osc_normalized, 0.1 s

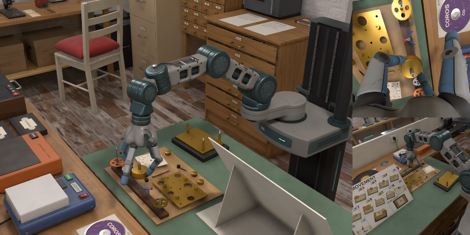R 766 38 913, 13 9 -99, 57 -82 0, 47, tips 0 -33 157, 108 0 151, 0 34 157, -108 0 151. Base. Camera 1292 1094 1725, -47 -75 -47, -84 54 -1

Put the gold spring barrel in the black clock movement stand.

[-0.019, -0.004, 0.005, 0.000, 0.000, 0.000, 0.59, 0.000, 0.000, 0.000, 0.000, 0.000, 0.000, 0.000, 0.000, 0.000, 0.000, 0.000, 0.000, 0.000, 0.000, 0.000]
